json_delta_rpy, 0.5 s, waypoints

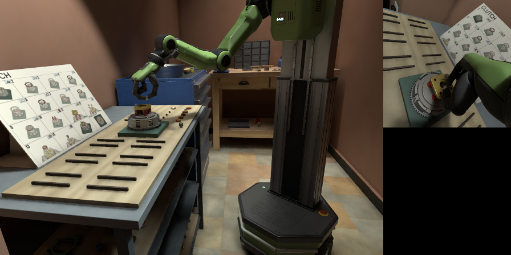R 694 -225 949, 0 1 -100, 98 -19 0, 2, tips 18 34 106, 19 57 108, 7 45 63, -10 43 56. Base. Camera 1144 554 1121, -62 -72 -31, -75 66 -5

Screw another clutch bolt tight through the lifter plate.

{"arm": {"position": {"x": -1.0, "y": -1.1, "z": -2.3}, "rotation": {"roll": 0.0, "pitch": -0.1, "yaw": -0.1}, "grip": 0.00, "thumb": {"thumb_x": 0.0, "thumb_y": 5.6, "thumb_z": -3.6}, "index": {"index_x": 1.2, "index_y": -6.4, "index_z": -3.5}, "middle": {"middle_x": 0.0, "middle_y": 0.0, "middle_z": -0.1}, "ring": {"ring_x": 0.0, "ring_y": 0.0, "ring_z": -0.1}}}
